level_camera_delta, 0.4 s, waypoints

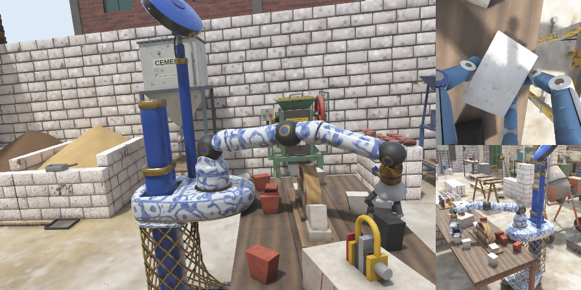R 541 464 970, 20 90 38, 88 0 -47, 39, tips 0 -46 147, 12 14 142, -13 13 142. Base. Camera 524, -2 19 98, 100 8 0

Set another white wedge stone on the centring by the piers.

R484377536480493510486t500535489i490483491m510478488
